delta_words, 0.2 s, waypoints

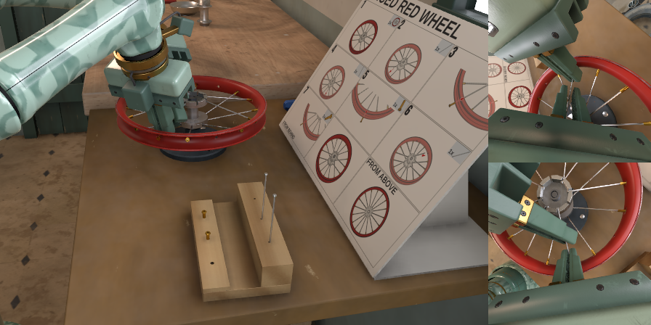R -110 331 668, 12 94 32, 94 0 -35, 3. L -97 326 701, 36 69 -63, -63 67 38, 10. Base. Camera 406, 2 50 87, 100 -3 0

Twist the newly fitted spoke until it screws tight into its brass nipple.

R right 1 near 1 tipaway 0 close 3 L right 1 down 2 away 1 tipaway 16 ccw 9 tipleft 39 B500500500
